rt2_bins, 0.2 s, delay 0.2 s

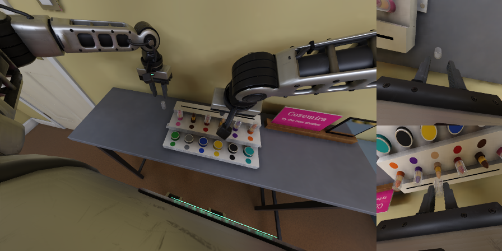R 400 -15 133, 44 3 -90, -8 100 0, 19. L 464 262 84, 0 0 -100, -7 100 0, 35. Base. Head 18 55. Camera 108 22 442, 54 18 -82, 31 -95 0

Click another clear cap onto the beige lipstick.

0 128 128 125 128 128 128 235 128 127 123 128 128 128 173 128 128 128 128 128
